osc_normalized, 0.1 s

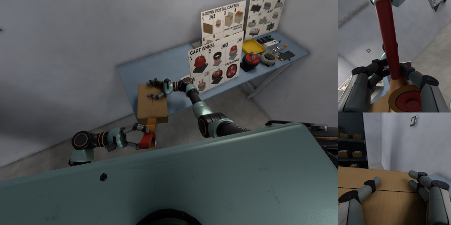R 571 22 118, 13 98 -12, 98 -12 15, 60, tips 0 -39 145, 12 38 147, -12 38 146. L 250 54 240, -10 -99 -5, -72 10 -69, 17, tips 0 18 145, 12 -18 146, -12 -14 146. Base. Camera 112 -11 716, 42 -8 -90, -19 -98 0

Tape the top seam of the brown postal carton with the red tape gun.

[0.000, 0.000, 0.000, 0.000, 0.000, 0.000, -0.09, 0.000, 0.000, 0.000, 0.000, 0.000, 0.000, 0.000, 0.000, 0.000, 0.032, -0.005, 0.032, 0.006, 0.059, -0.003, 0.96, 0.000, 0.000, 0.000, 0.000, 0.000, 0.000, 0.000, 0.000, 0.000, 0.000, 0.000, 0.000]
